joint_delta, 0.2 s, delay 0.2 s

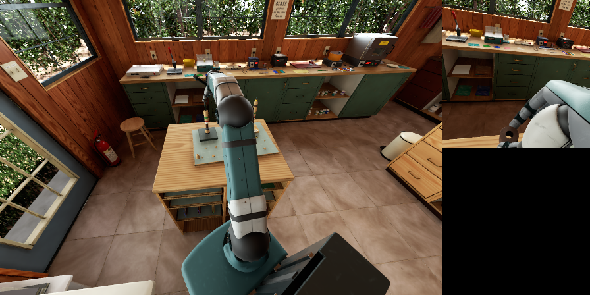R joints 23 35 67 31 45, 754 -264 299, 44 28 -86, 53 -85 0, 12, tips 16 27 124, 15 63 125, 7 44 65. Torso joints 649. Base. Camera 7 127 723, 58 -39 -71, -56 -83 0

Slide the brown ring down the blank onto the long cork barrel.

R500506516479500488t501507499i501493498m500500500 B500500500
